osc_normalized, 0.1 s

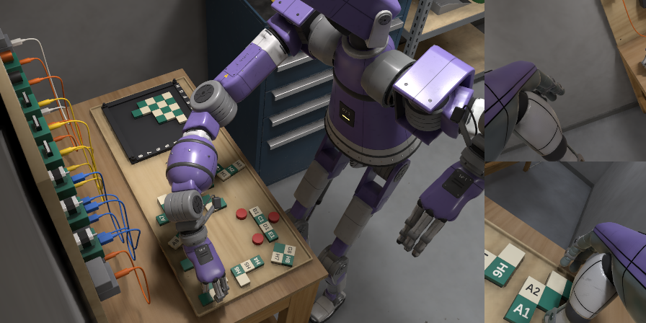R 550 74 47, 0 0 -100, 20 98 0, 62, tips 15 8 125, 23 85 126, 6 85 125, -10 40 66. L 301 385 433, 0 0 -100, -100 0 0, 96, tips 15 12 123, 21 -106 124, 4 -106 125, -13 -107 122. Base. Camera 914 570 1260, -42 -47 -77, -76 65 2

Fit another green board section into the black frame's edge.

[-0.004, 0.002, -0.027, 0.000, 0.000, 0.000, -0.29, 0.000, 0.000, 0.000, 0.000, 0.000, 0.000, 0.000, 0.000, 0.000, 0.000, 0.000, 0.000, 0.000, 0.000, 0.000, 0.000, 0.000, 0.000, -1.00, 0.000, 0.000, 0.000, 0.000, 0.000, 0.000, 0.000, 0.000, 0.000, 0.000, 0.000, 0.000, 0.000, 0.000, 0.000]
